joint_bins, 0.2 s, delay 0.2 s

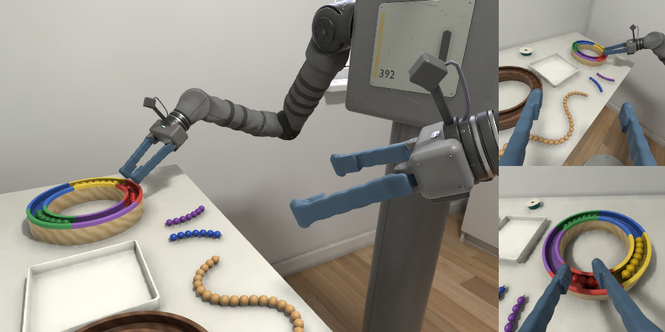R joints -11 34 20 117 -149 67 -31, 529 -435 879, 81 16 -57, 19 -98 0, 34. L joints 32 65 -37 132 -102 48 -27, 447 110 1026, 33 -82 -46, -91 -41 8, 124. Camera 762 387 1214, -54 -76 -36, -81 58 0

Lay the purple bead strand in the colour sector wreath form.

126 120 114 136 116 125 131 70 128 128 128 128 128 128 128 255
